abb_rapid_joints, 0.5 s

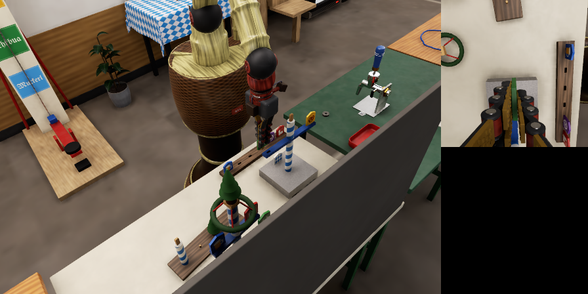R joints 16 14 30 94 0 43 70, 559 -151 280, -1 0 -100, -100 -8 1, 5. Torso joints 277. Base. Camera 1168 -638 1012, -63 34 -69, 56 82 -10
MoveAbsJ [16.0,14.2,29.6,93.9,0.0,42.8,69.6], vmax, fine, tool0;
g_MoveTo 4.6;
Set_torso [277.1];
Set_base [0.0,0.0,0.0];

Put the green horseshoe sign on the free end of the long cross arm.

MoveAbsJ [13.7,14.9,30.1,93.7,0.0,41.7,71.9], vmax, fine, tool0;
g_MoveTo 0.0;
